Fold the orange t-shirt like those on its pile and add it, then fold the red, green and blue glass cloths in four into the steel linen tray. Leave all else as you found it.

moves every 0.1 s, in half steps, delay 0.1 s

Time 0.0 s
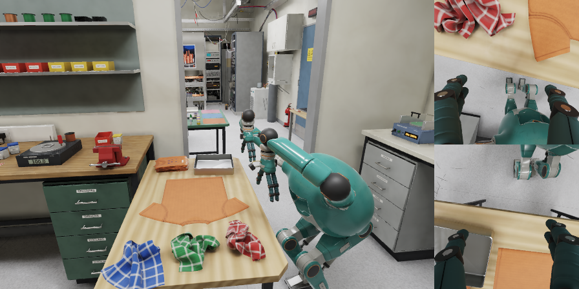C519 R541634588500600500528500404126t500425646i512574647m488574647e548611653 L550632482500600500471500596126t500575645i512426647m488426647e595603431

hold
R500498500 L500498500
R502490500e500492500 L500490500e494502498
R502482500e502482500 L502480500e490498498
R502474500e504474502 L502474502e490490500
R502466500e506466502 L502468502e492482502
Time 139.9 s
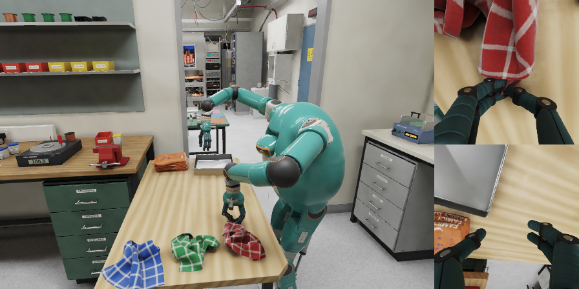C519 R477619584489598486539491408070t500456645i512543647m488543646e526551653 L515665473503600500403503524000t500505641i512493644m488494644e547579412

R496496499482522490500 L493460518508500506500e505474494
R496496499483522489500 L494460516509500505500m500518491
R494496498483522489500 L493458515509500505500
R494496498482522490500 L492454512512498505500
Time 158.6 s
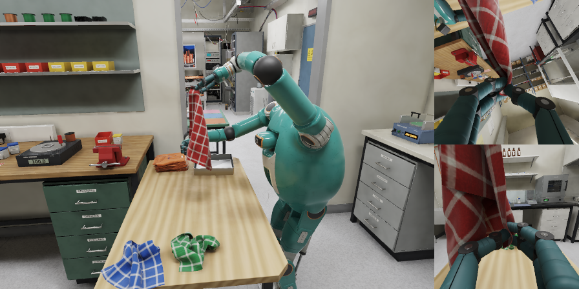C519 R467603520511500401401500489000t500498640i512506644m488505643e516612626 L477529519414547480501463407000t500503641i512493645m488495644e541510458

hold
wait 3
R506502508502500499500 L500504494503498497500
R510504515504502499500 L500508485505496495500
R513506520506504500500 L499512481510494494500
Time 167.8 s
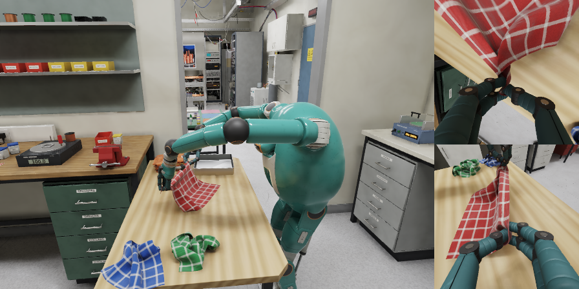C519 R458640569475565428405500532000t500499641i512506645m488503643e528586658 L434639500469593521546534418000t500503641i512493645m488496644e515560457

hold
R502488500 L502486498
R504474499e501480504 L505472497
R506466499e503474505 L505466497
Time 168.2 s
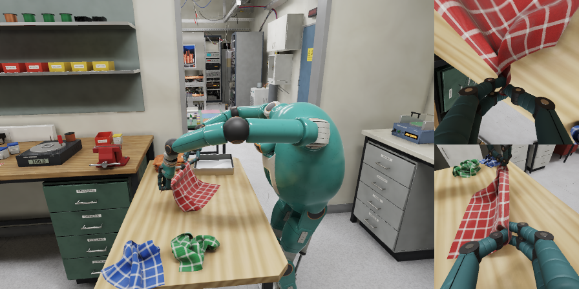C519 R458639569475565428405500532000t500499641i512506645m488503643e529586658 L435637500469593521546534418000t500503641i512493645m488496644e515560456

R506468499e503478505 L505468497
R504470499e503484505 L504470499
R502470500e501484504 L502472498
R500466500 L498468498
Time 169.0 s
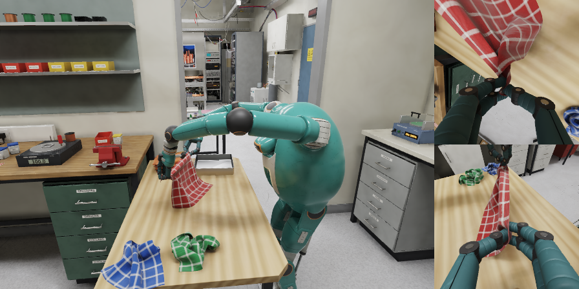C519 R459625569475565428405500532000t500499641i512506645m488503643e529577660 L436624499469593521546534418000t500503641i512493645m488496644e518551454

R500470500 L500472498
R500482500 L498482498
hold
R500500502
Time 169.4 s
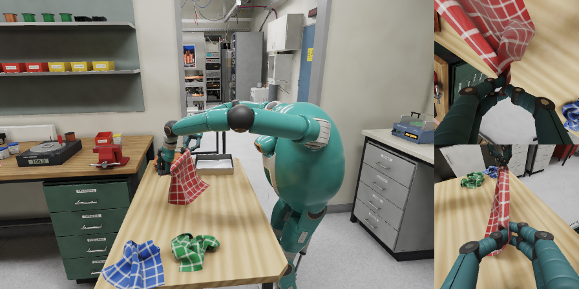C519 R459620568475565428405500532000t500499641i512506645m488503643e529575660 L436619499469593521546534418000t500503641i512493645m488496644e518549454

hold
hold
hold
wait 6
R511496488 L511492486
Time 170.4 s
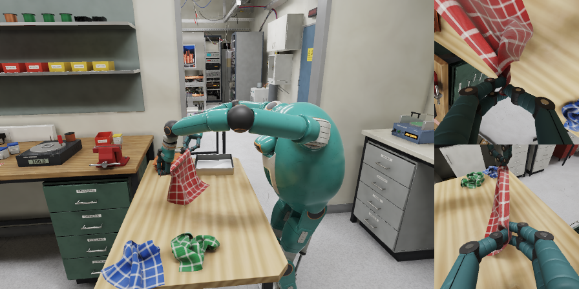C519 R459620569475565428405500532000t500499641i512506645m488503643e529575660 L436619499469593521546534418000t500503641i512493645m488496644e518549454

R522492474 L520486474
R527488469 L525482467
R527490471 L525486468
R524494474 L524490472
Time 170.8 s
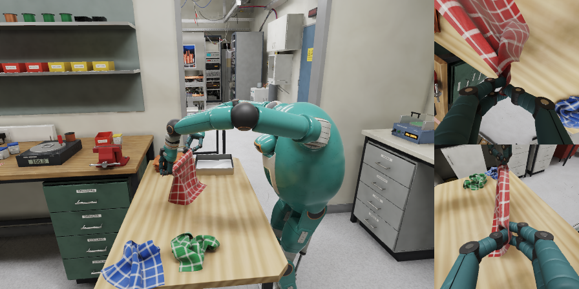C519 R463619563475565428405500532000t500499641i512506645m488503643e529574660 L440616494469593521546534418000t500503641i512493645m488496644e521546449

R523496476 L524494474
R526494475 L526496473
R530494474 L529500471
R532496474e498486498 L528502473
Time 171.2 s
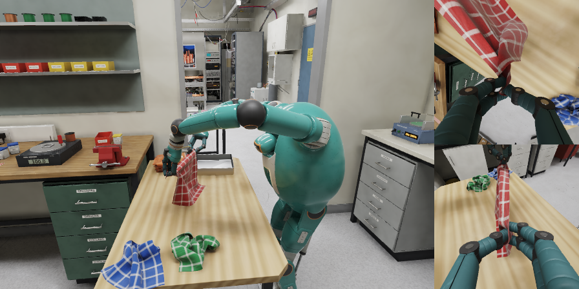C519 R469617558475564428405500532000t500499641i512506645m488503643e529572659 L446615488469593521546534418000t500503641i512493645m488496644e526543442

R529498478e498486498 L528504475
R522498482 L523504480
R515500489 L515510487
R506502499 L505514497
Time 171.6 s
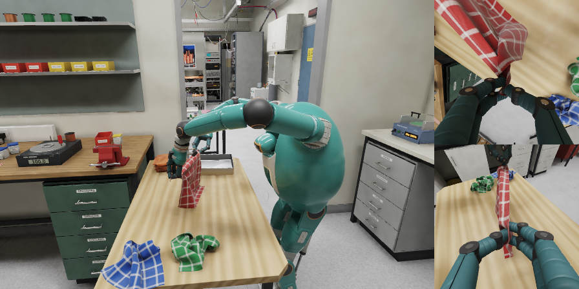C519 R474617553475564428405500532000t500499641i512506645m488503643e528570659 L451616484469593521546534418000t500503641i512493645m488496644e530541436

R498508510 L496522507
R490512518 L490532516
R485514523 L487536522
R484514525 L485532523
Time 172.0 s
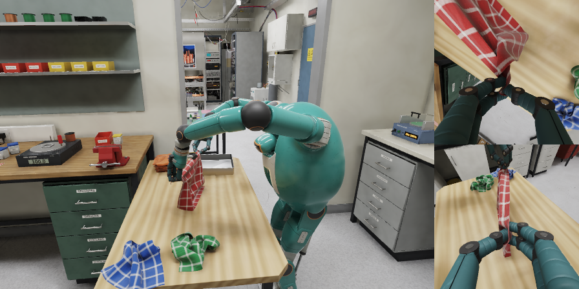C519 R473619555475564428405500532000t500499641i512506645m488503643e529571659 L450622486469593521546534418000t500503641i512493645m488496644e529543437

R484512525 L485524523
R484508529 L484518525
R483506531 L483514525
R479506532 L482512529
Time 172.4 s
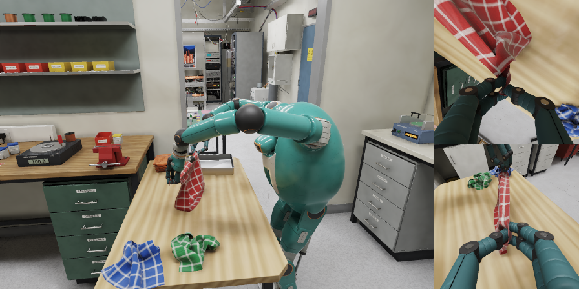C519 R470621560476565428405500532000t500499641i512506645m488503643e530572660 L447626491469593521546534418000t500503641i512493645m488496644e525546442

R479504532 L480510528
R479506532 L478510528
R477506530 L478510528
R477506530 L478510526
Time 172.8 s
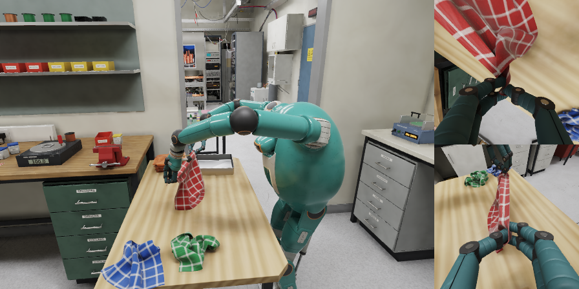C519 R466622566476565428405500532000t500499641i512506645m488503643e532574662 L442628497469593521547534418000t500503641i512493645m488496644e521549448

R477508530 L478512526
R476510528 L477512524
R474510527 L476512526
R474508527 L474510525
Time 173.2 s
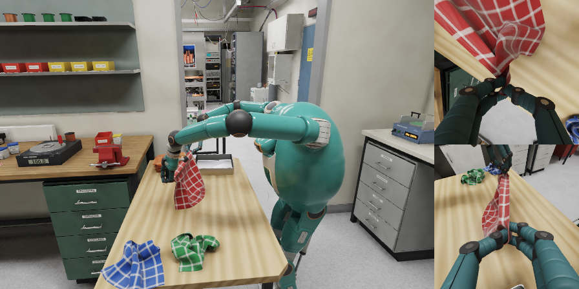C519 R461624572476565428405500532000t500499641i512506645m488503643e532576662 L438631503469593521546534418000t500503641i512493645m488496644e517553455

R476508526 L475510521
R484506517 L483508513
hold
hold
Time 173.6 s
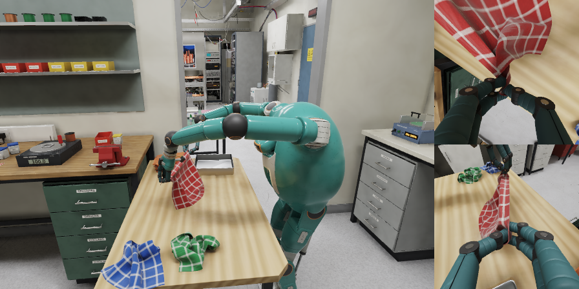C519 R457626576476565428405500532000t500499641i512506645m488503643e532578661 L434632507469593521546534418000t500503641i512493645m488496644e515557461

hold
hold
R500480500 L499476496
R500460498e500476502 L500450492
R501448496e500472502 L500436490
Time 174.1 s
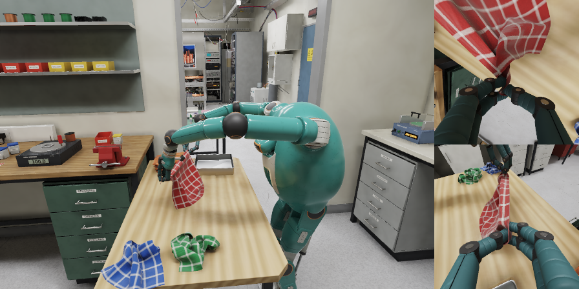C519 R457625575476565428405500532000t500499641i512506645m488503643e531578661 L434631506469593521547534418000t500503641i512493645m488496644e515557461

R501452494e498476500 L502444490
R500454492e498480500 L500448490
R502456492e500480500 L501450488
R502456490e498482498 L501454486
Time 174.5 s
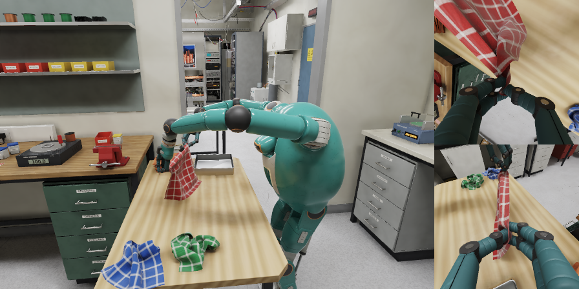C519 R457614574475565428405500532000t500499641i512506645m488503643e531572661 L434617504469593521546534418000t500503641i512493645m488496644e517550459

R502452490e498480498 L501450486
R504454489 L503454486
R505460487498498500500 L503462484
R505464487 L503466484
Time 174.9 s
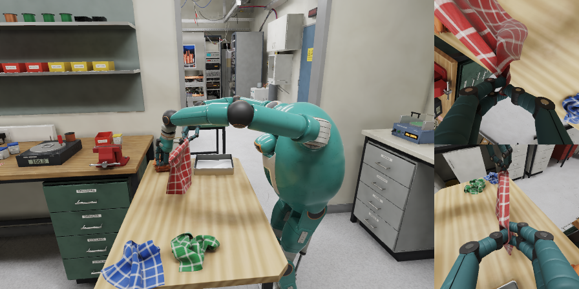C519 R458605571475565428405500532000t500499641i512506645m488503643e530568660 L435608502469593521546534418000t500503641i512493645m488496644e518546457

R505476487 L503476484
R506492489 L507494485
R510504490 L509506488
R514514491 L513518488
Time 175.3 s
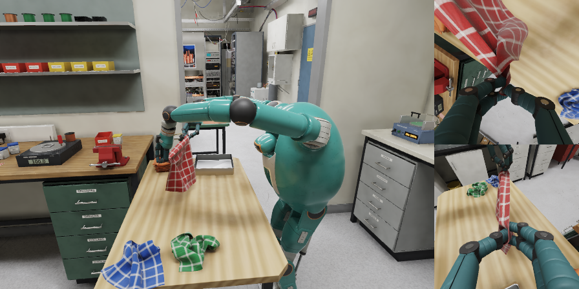C519 R459601568476564427405500532000t500499641i512506645m488503643e529567660 L436604499469593521546534418000t500503641i512493645m488496644e520543454

R516522493 L515526489
R518528493 L519532490
R522532494 L522534490
R524530493 L525534489
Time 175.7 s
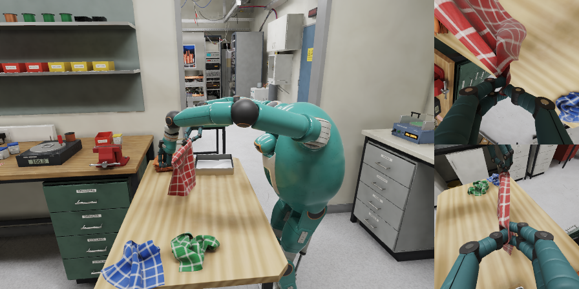C519 R463606566476564427405500532000t500499641i512506645m488503643e530568660 L439610497469593521546534418000t500503641i512493645m488496644e521543451

R524526493502500500500 L525530489
R526524491504500499500 L525526487499502496500
R526522491509500498500 L527524487495504493500e506496493
R529520490511500496500 L529524488496504491500
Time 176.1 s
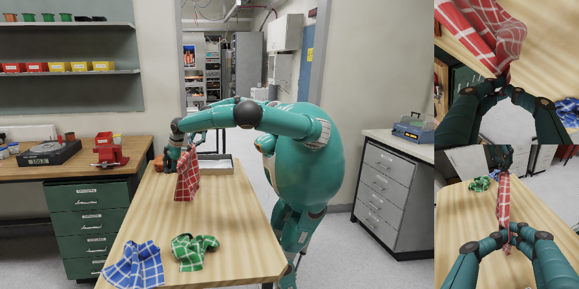C519 R468612564476566429405500532000t500499641i512506645m488503643e532569661 L445616495470593521546533418000t500503641i512493645m488496644e523544446

R533518491511500496500 L531522488496504491500
R537520489511500496500 L533524487496504489500
R535518489511500496500 L535520487496504491500
R535514489513500497500 L535516487496504491500
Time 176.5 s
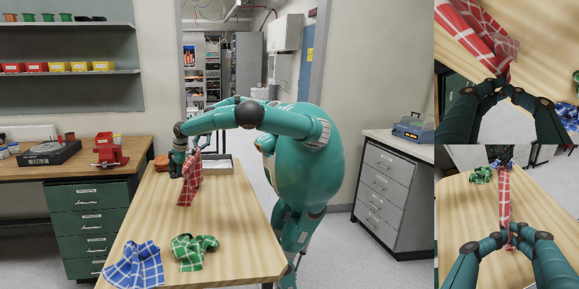C519 R475616562478572434405500532000t500499641i512506645m488503643e531567661 L451621493477596519546528416000t500503641i512493645m488496644e524543444

R537512489511500496500i500479489e495484495 L535512487496504491500
R537508489507500497500 L535508487
R535506491 L535506487
R535506489 L533504487
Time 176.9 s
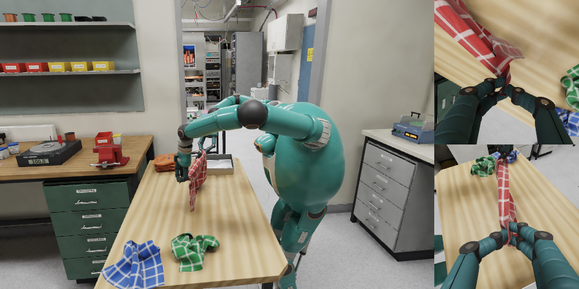C519 R482618560479576439405500532000t500499641i512506645m488503643e530565660 L458623490482597517545524414000t500503641i512493645m488496645e526542441

R535508489 L535506487
R535506489 L535506487
R535506491 L535504487
R537506491 L535504487
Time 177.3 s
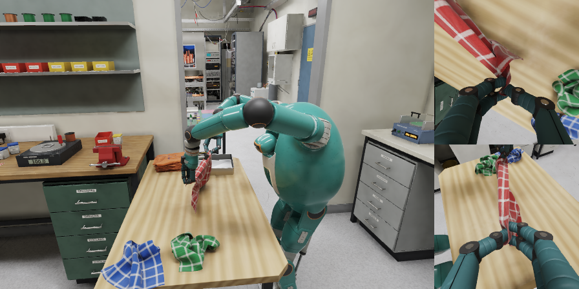C519 R490619557479576439405500532000t500499641i512506645m488503643e531564661 L466624488482597517545524414000t500503641i512493645m488496645e530540436

R537504489 L536504485
R537502489 L536502485
R535502489 L535502487
R537504489 L535502487
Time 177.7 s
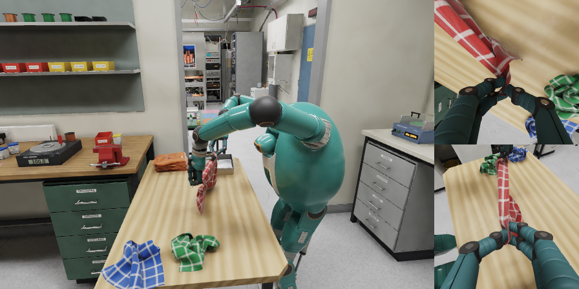C519 R498620554479576439405500532000t500499641i512506645m488503643e531565661 L474625485482597517545524414000t500503641i512493645m488496645e535538431

R535502491 L533500487
R522500494 L520500492
L507500495
hold
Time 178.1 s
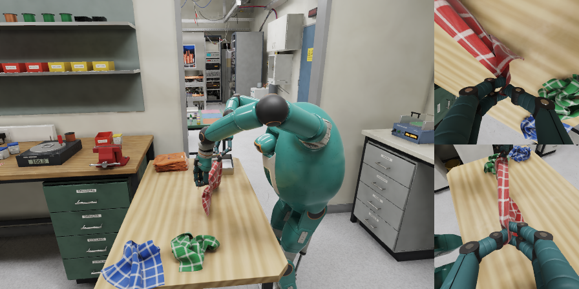C519 R503620552479576439405500532000t500499641i512506645m488503643e531565661 L479625483482597517545524414000t500503641i512493645m488496645e539537428

hold
hold
hold
hold
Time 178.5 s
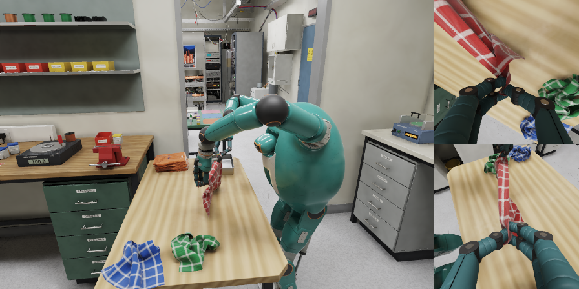C519 R503620552480576439405500532000t500499641i512506645m488503643e531565661 L480625483482597517546524414000t500503641i512493645m488496645e539537428

hold
R498498502 L500498500
R491488506504496503500 L504488503500502502500
R481476512507494508500 L507474506499502506500
R474468515508492510500t500520487 L509468506500502508500
R474468515510490510500 L507468506500500510500
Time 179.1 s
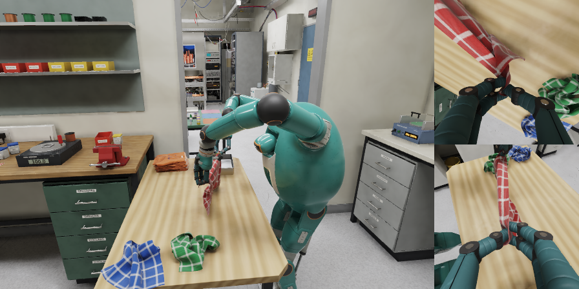C519 R501618554479577440404497529000t500499641i512506645m488503643e531564661 L480623484480597517544524414000t500503641i512493645m488496645e540536427

R475470513510490510500m500482491 L507468508502500509500e519476498
R475470513508492512500 L507466508502502509500e522466503
R474470515508492512500 L509466508500502508500e521454515
R474468515508490510500i500479488m500482490 L509466508500500510500e522448523
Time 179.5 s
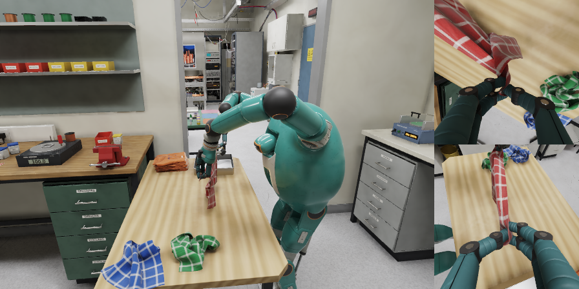C519 R496612556477580444403489523000t500499641i512506645m488503644e531560660 L481617485475595519543528414000t500503641i512493645m488496645e545530427

R474470515508490510500 L509468508500500508500e523446525
R474472515508492510500 L507472506500502508500e522454523
R474470515508492510500 L507468506500502508500e524456521
R477472514508492510500 L507470506500500508500e523460519
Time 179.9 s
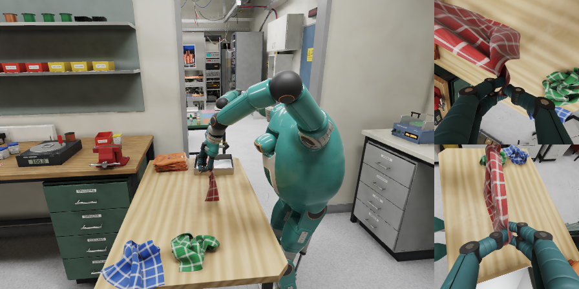C519 R490605560474581447403479515000t500499641i512506645m488503644e532557660 L483609487468593519540532414000t500503641i512493645m488496644e550520432

R486480509 L505480503e514476513
R495492503502498502500 Le505492505
hold
hold
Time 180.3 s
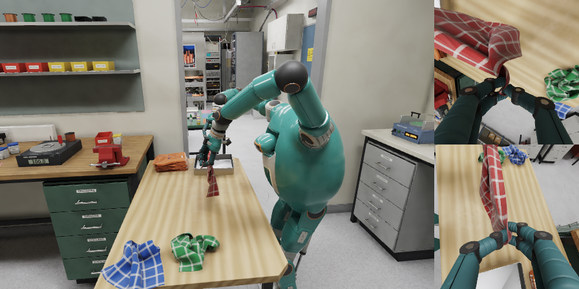C519 R487601561473582449404474510000t500499641i512506645m488503644e532555660 L484605488464591520538534414000t500503641i512493645m488496644e553514434

hold
B499500500
B493500500
B482500500
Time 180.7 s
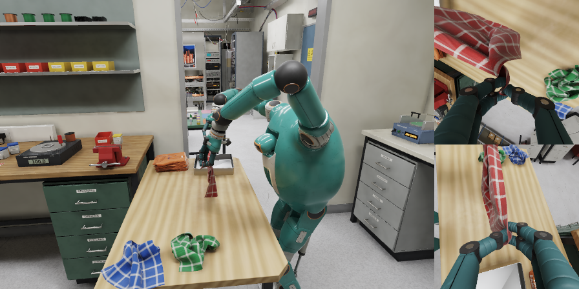C519 R486601561473582449404474510000t500499641i512506645m488503644e532555660 L484605488464591520538534414000t500503641i512493645m488496644e553514434

B470500500
B459500500
B450500500
B443500500
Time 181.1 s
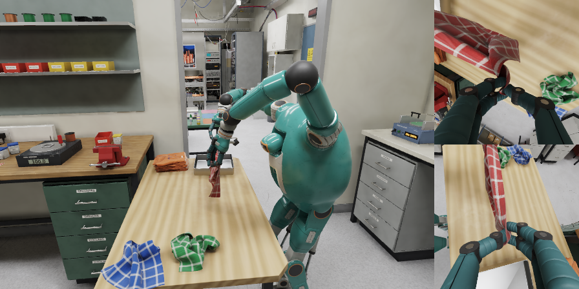C519 R497602562473582449404474510000t500499641i512506645m488503644e543555661 L495605489464591520538534414000t500503641i512493645m488496644e564514435

B437500500
B435499500
B433499501
B434500501
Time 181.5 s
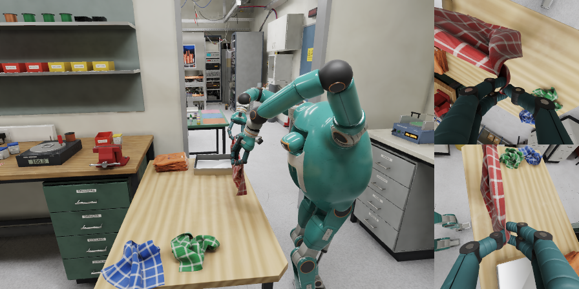C519 R520602565473582449404474510000t500499641i512506645m488503644e569555664 L518605492464591520538534414000t500503641i512493645m488496644e590514438

B436500500
B441500500
B448500500
B457500500
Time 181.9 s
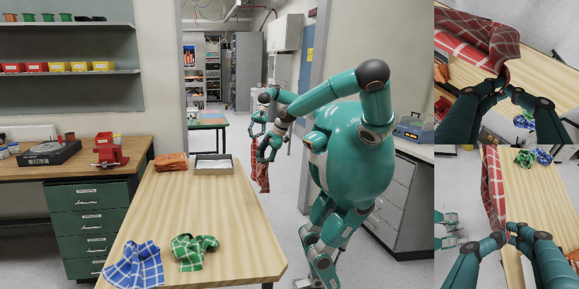C519 R548601568473582449404474510000t500499641i512506645m488503644e596555667 L546605495464591520538534414000t500503641i512493645m488496644e618514441

R496500501 B468500500
B478500500
B489500500
hold
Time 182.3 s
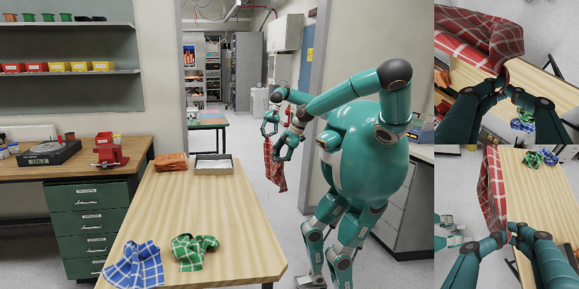C519 R567601570473582449404474510000t500499641i512506645m488503644e611555668 L565604497464591520538534414000t500503641i512493645m488496644e633514443

hold
hold
hold
hold
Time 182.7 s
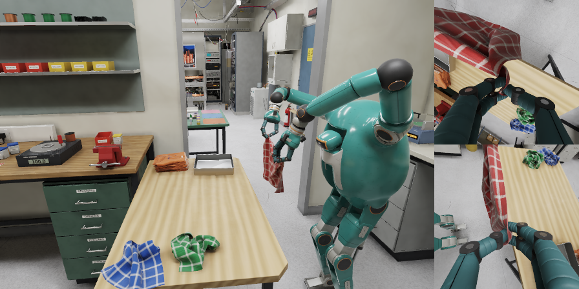C519 R566601570473582449404474510000t500499641i512506645m488503644e612555668 L564605497464591520539534414000t500503641i512493645m488496644e633514443

R502500500500500500500 L502500500500500500500
R500510500 L500510500e496494511
R498530500 L500532500e486480538
R500548502 L500548500e476476556
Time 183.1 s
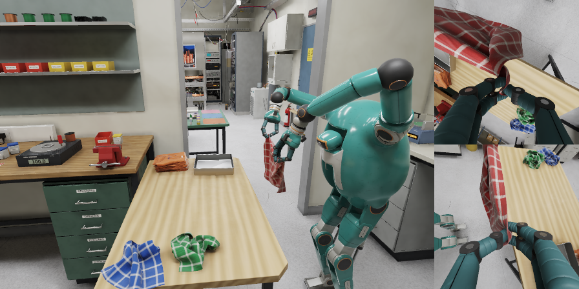C519 R567602570473582450404474510000t500499641i512506645m488503644e612555668 L565605497464591520539534414000t500503641i512493645m488496644e633514444

R500558502 L498554498e469486549
R500558500 L497546497500502498500e472502527
R500558500 L499526496
R500544500
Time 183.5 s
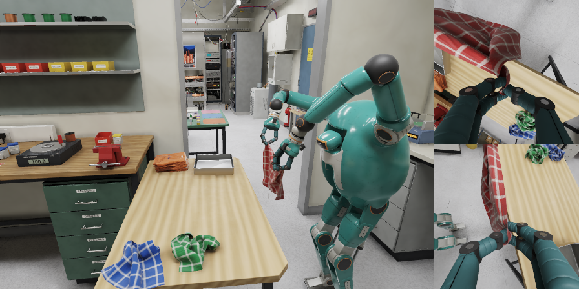C519 R567613570473582449404475509000t500499641i512506645m488503644e611560668 L564616497465591520539534414000t500503641i512493645m488496644e628511453

R504526501
hold
hold
R500502500
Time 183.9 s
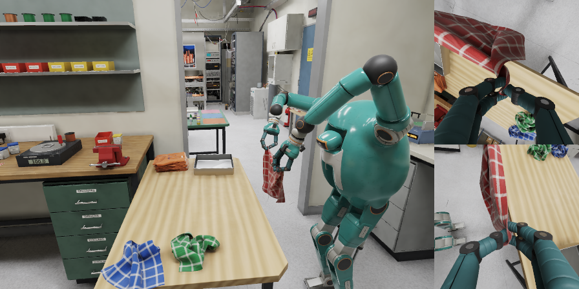C519 R567619570473582449404474509000t500499641i512506645m488503644e610563668 L564616497465591520538534414000t500503641i512493645m488496644e628511453

hold
E496508
E487526
E478544
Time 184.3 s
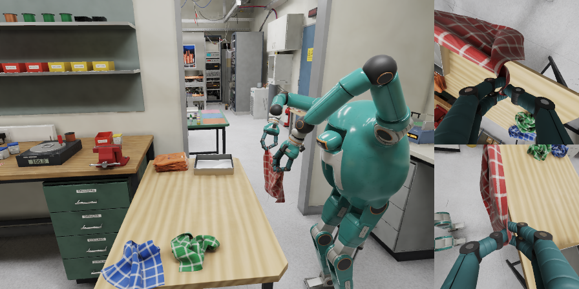C519 R567619570473582449404474510000t500499641i512506645m488503644e610563668 L564616497465591520538534414000t500503641i512493645m488496644e628511453

E476548
hold
hold
hold
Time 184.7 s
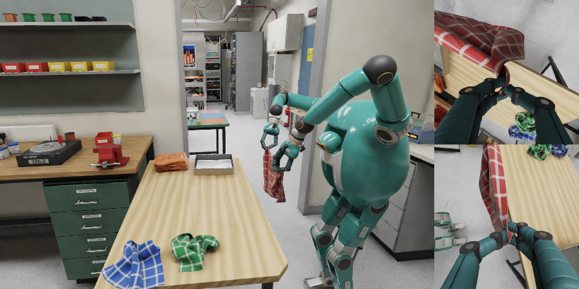C519 R567619570473582449404474510000t500499641i512506645m488503644e610563668 L564616497465591520538534414000t500503641i512493645m488496644e628511453

R500500502
hold
hold
hold
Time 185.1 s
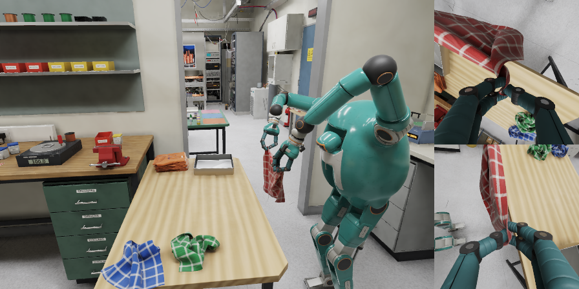C519 R567619570473582449404474510000t500499641i512506645m488503644e610563669 L564616497465591520538534414000t500503641i512493645m488496644e628511453

hold
hold
hold
hold
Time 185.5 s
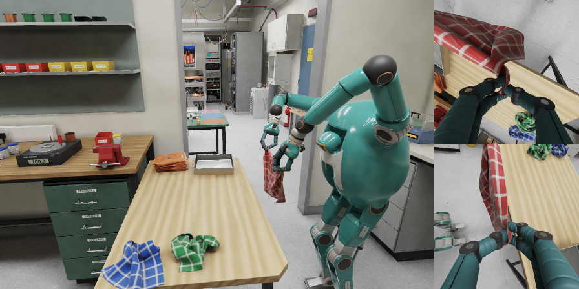C519 R567619570473582449404474510000t500499641i512506645m488503644e610563669 L564616497465591520538534414000t500503641i512493645m488496644e628511453

hold
hold
hold
hold
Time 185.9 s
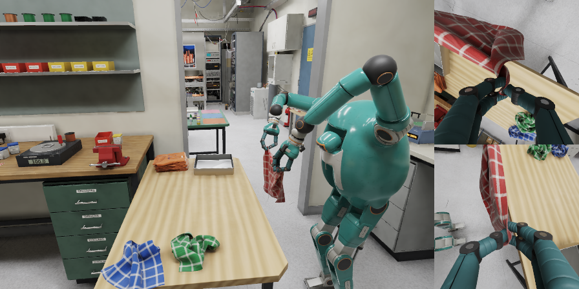C519 R567619570473582449404474510000t500499641i512506645m488503644e610563669 L564616497465591520538534414000t500503641i512493645m488496644e628511453

hold
hold
hold
hold
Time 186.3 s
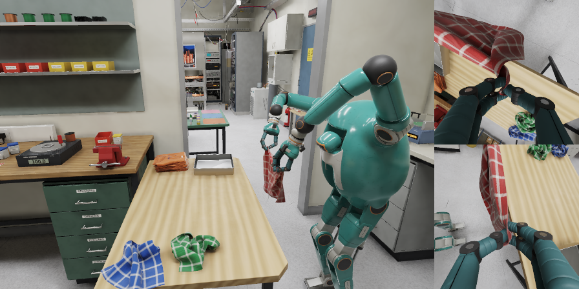C519 R567619570473582449404474510000t500499641i512506645m488503644e610563669 L564616497465591520538534414000t500503641i512493645m488496644e628511453

hold
L500502500498502500500
R496502500 L496504500492508497500
R492504501 L492508499484514496500
R490506501 L490514499480518498500
R490508501 L492516501480520498500
